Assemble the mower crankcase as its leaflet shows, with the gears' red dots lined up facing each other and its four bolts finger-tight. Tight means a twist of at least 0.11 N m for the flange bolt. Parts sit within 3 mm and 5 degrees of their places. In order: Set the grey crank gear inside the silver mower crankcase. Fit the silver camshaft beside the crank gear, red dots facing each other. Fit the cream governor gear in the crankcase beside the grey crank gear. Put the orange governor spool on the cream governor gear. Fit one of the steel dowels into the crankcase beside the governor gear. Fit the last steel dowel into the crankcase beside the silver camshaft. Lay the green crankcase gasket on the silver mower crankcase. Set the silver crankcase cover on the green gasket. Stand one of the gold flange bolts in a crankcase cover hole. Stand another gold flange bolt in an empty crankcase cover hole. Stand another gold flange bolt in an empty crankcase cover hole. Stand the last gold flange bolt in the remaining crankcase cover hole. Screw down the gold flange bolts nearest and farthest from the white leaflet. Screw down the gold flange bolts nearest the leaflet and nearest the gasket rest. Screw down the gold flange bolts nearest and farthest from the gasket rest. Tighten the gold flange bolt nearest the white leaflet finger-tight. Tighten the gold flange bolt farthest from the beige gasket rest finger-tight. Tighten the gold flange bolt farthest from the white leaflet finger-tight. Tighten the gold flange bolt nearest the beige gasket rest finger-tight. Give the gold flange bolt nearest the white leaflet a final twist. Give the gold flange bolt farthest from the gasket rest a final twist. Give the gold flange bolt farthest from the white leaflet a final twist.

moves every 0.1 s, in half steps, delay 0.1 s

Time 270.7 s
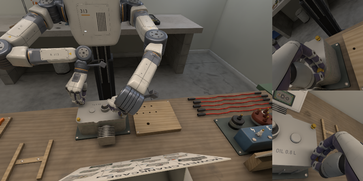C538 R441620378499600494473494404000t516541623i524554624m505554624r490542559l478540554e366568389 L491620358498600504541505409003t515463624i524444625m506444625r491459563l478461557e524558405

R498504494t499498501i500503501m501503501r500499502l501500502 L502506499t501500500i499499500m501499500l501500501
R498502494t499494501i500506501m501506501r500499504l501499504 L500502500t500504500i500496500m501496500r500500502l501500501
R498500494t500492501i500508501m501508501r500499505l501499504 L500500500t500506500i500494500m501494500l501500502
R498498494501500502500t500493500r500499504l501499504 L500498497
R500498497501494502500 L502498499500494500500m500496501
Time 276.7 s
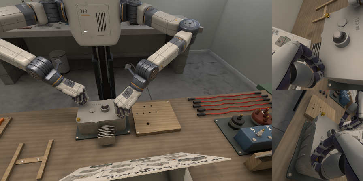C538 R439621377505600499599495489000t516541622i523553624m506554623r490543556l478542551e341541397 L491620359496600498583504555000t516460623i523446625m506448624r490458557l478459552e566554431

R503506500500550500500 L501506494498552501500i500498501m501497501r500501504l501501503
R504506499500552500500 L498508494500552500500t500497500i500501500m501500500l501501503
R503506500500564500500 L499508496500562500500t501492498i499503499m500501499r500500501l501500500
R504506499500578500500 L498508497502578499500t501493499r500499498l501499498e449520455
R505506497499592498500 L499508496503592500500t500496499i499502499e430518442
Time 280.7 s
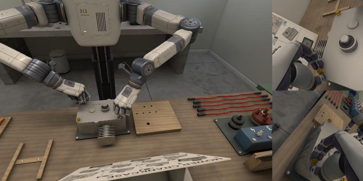C538 R439620376505600501597495525016t515531624i524562625m506562625r490540566l479539559e342548396 L490620359497600497559504581017t516469625i524437625m506437625r490460566l478461559e567552432

R502500496500410500500 L500500497499408498500
R503500498500398500500 L498500497499398498500
R502502499500396500500e593508459 L498500497499396498500
R502502499500396500500 L496500498499396498500
R500500497498398501500 L496500498499398498500e422522437
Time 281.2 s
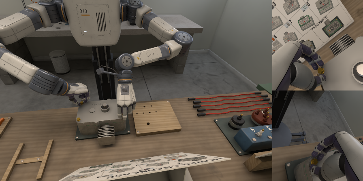C538 R440620376503600505541494591016t515531624i524562625m506562625r490540566l479539559e363555387 L490620358501600495472505596017t515469625i524437625m506437625r490460566l478461559e556569426

R502502499498428501500 L497502500500428497500
R500502497500468503500 L498502501500466497500
R499506498 L500506503
R500508500 L498508501
R500510500498500501500 L500510500
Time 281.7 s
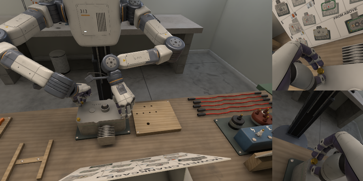C538 R440620376501600506510494599016t515531624i524562625m506562625r490540566l478539559e372555384 L490620359503600495443506582017t515469624i524437625m506437625r490460566l478461559e549571421

hold
hold
Rt500502500i500497500m500497500 L503508498502502499500t500496500i500503500m500503500
Rt500504500i500495500m500495500 Lt500494500i500504500m500505500
R500508500502502499500i500495500 L502508499500502500500i500504500
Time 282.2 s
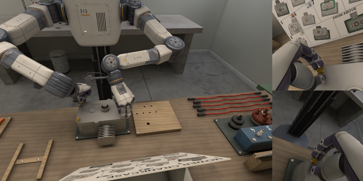C538 R440620376501600505510495599014t515532624i524561625m506561625r490540566l478539559e372555384 L490620359503600496444505582014t516468625i524439625m506439625r490460566l478461559e549571421

R500508500502504499500t500503500 L500508497500504500500t500498500i499500500m500501500
R499508498501504502500t500499500i500499500 Lt500494498i499503499m500502499r500500499l501500499
R499508498501504502500t501503499i500497499m500498499r500500499 L500508497502506499500t500499500i500503500m500502500r500500501l501500500
R499508498501508502500t501508498i499495498m500496498r500500497l501500497 L500508497502508499500t500496499i500502500r500500499
R499508498502510499500t501509498m500495498 L503508498500510500500t500493498i499503499m500503499r500500498l500500498
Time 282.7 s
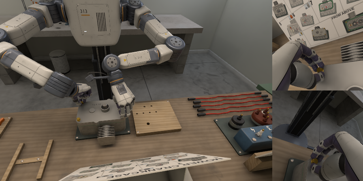C538 R440621376501600505514495599005t515536623i524555625m506556624r490540565l478539559e371555384 L490620359502600496447505585005t515463624i524442625m506443625r490460566l479461559e550570421

R499506498502518499500r500500497 L502508499500516500500t500501500i499500500m501500500r499500500l500500501e516490509
R500506500500530500500r500500497l501501497 L502506496500530500500t500498499i500502499m500501499l501500500
R500506500500556500500e447498515 L502506496500558500500t500495498i500504499m500503499r500499498l501499499
R500506503500582500500r500500497 L503508498500582500500t501492498r500500497
R500506503502596499500i499498500r499500497l500500498 L503506500500596500500m500503499l501500497
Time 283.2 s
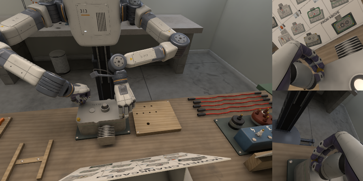C538 R440621376502600504550496587000t516540623i523554624m506553623r491540561l479540554e361555387 L490621359501600495482505598000t516461623i524445624m506446624r490459564l479460558e558566427

R500506503502598499500t500504499l500500498e410494539 L504506499500598500500r500500497l500500498e553460544
R500506503502594499500r500501497 L505508497500594500500l500500498
R501506502502588499500t500505499r500501498l500501498 L505508494501588502500i499501500r500500497l500500498e526446513
R501506502500578497500i500498499m500499500e449476528 L503506493501578502500t499496499r500500497l501499498e512450499
R502506499499570498500r499501499e464458518 L501504492498570501500m501500500l501499498
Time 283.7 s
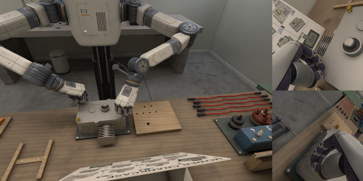C538 R439621377504600501596496526000t516540623i523553624m506553623r490541557l478541552e343551396 L491621360498600497557504582000t517457622i523446624m505447623r490460560l478460555e567554433

R502508499500564500500l500501499 L500506490498564501500i499501500r500499497l500499498
R504506499502562499500i499499500r500501499e491460504 L500506490498562501500t499501501i500499501m501498501l500500498
R504506499500558497500i499498500r500502499 L499506491498558501500r500498499l500500499
R503506498500556497500 L497506492500556500500r500499501l501500500e480520482
R503506498499554498500t500502500 L497508492500556500500t498500500m500499501r500500502l501500502e477518477
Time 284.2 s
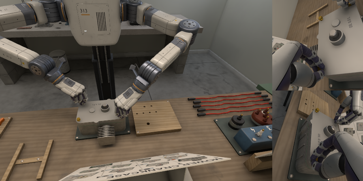C538 R439621377504600499596495474000t516542622i523552624m505553624r490543556l477542551e339543398 L491620359496600498590504543000t516460624i524445625m506446624r490458557l478459552e565555430

R504506499500562500500t499501500l501500501 L497508495500564500500r500501503
R506508498500574500500t499500500i500501500m501500500r500499501e505562504 L498508497501574502500t499500500i499500500m500499500r500501503l501501503
R507506495498584501500t499498501i500503501m501502501r500499502l501499502e524562493 L498510497503586500500r499500503
R508506494497592500500m501503501r500499503l501499503e543564482 L498510497500594500500t500500501r499500503l501501502
R507504495497600500500t500499501r500499504l501499503e565564471 L498510497500600500500m501499500l500500502
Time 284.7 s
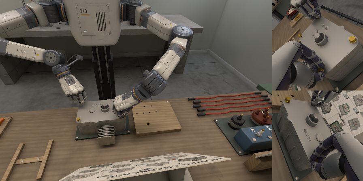C538 R440621377503600497561496421000t516538624i524554625m506553624r490542558l478541553e341557398 L491620358495600500597505478003t515462624i524444626m506445625r490459562l478460556e552559419

R505506497498602501500l501499503e587560464 L498510497502600499500t500499500r500500502
R507506495498602501500i500501500m501502501r500499503 L498510497503602498500t500499499i500500499
R507506495500600503500t499500500r500499502l501500502 L499510498500600497500
R504506495500586503500r500499502l501500502e596550479 L499508498500586497500l501501501
R502506496501552502500r500500502 L499506498500552497500t500497499i500501500
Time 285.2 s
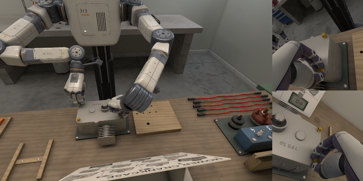C538 R440621377500600494482494402003t515537624i524555625m506555625r490540562l478540557e363571391 L491620358496600504549505413005t515464624i524443625m506444625r490459564l478460558e528558406

R499506496501520502500i499499500m500499500 L502506499t500493498i499503499m500503499r500500499l501500500
Lt501489497i499505499m500504498r500500497l501499497
Rl500500501
Ri500501500m500501500r500500501 L500508500502500499500m500503499
R502504499t501500500i500502500m500502500 L500508503t500496499i499501500m500501500l501500500
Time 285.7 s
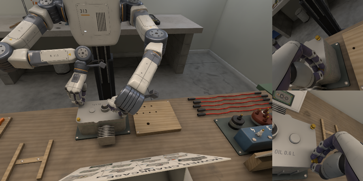C538 R440621377499600494473494404004t514536625i524555625m506555625r491541564l478540558e366572390 L491620357497600504541505409000t516459623i524446625m506446624r490459561l479460555e525557405

R500502497t501498500i500505500m501505500r500500501 L500506503t499504500i500496500m500496501r500500502l501501502
R500500497t501495500i500506500m501506500r499500502l501499501 L500504503t499509501i500493500m500492501r500500504l500501504
R500496497i500506500m501506500 L501502502t499508501i499493500m501491501r500500504
R502496499500496500500 L503500500500494500500
R500496500500488500500 L502498499500486500500
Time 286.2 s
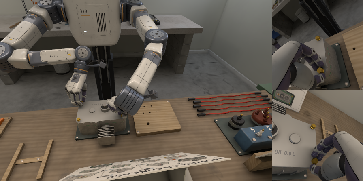C538 R440620377499600495474495404016t515531625i524563625m507563625r490540566l479539559e366572390 L491620358498600505542505410015t515468624i523438625m507438625r490459565l478461559e525558405

R498498501500458500500 L500498500500458500500t500501500e542498515
R497500500500424500500 L501498502500424500500t500501500
R494500499500402500500e397444528 L504498502500402500500
R496500501500396500500 L502498503500396500500
R498498501500394500500e409440537 L502498503500396500500e606500567
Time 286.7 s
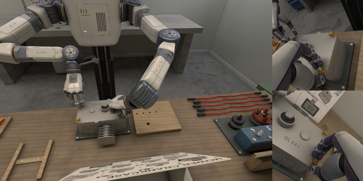C538 R440620377501600495535495407017t515531625i524563625m507563625r490540566l479539559e348562395 L491620358496600503587504451017t515469624i523438625m507437625r490459566l478461559e544559414

R497500500500396500500 L502498503498396501500
R496500498500402497500 L501498502500402503500
R497500500502410496500e476432507 L500500503498410504500e565482557
R499498498500420497500e505418489 L498500501498420501500
R499496496500434497500 L500498500498434501500e533456526
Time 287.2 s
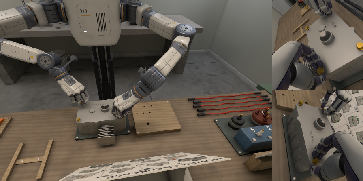C538 R440620377504600498592496462017t515531625i524563625m507563625r490540566l479539559e338545399 L491620358496600499595504530017t515469624i523438625m507437625r490459566l478461559e563555428

R500498493500446497500 L500500500498444501500
R500500493500450500500e515486490 L500500500498448501500e511480509
R499500496500450500500e505530497 L497500502500448500500e510468508
R500500500500446500500e501562502 L497500502500446500500e506490505
R500500500502442499500e507568500 L497500502500444500500e508522511
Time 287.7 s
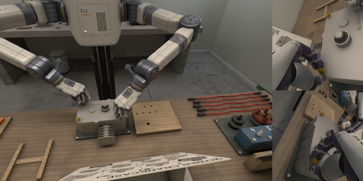C538 R440620376505600500600495502017t515531625i524563625m507563625r490540566l479539559e341541396 L491620359497600497574505567017t515469624i523438625m507437625r490459566l478461559e566548431

R500500500502438499500 L498500501500440500500e505560518
R502500499500430500500 L500500500500430500500e498572514
R502500496500416500500 L502500499500416500500
R502502496500404500500 L499502498498404501500
R500502497500398500500e589510460 L497500495497398500500
